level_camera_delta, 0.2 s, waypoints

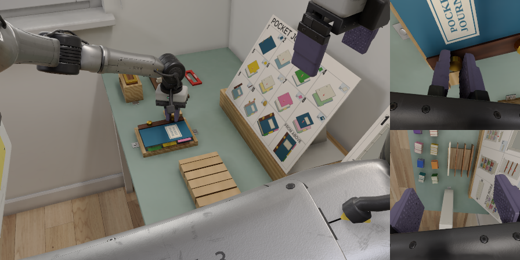R 186 225 454, -6 99 12, 82 -2 57, 94. L -76 713 972, 0 100 0, -99 0 16, 16. Base. Camera 768, 0 62 78, 100 0 0

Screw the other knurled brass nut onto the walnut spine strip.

R500500500 L500502499500555500484 B500500500
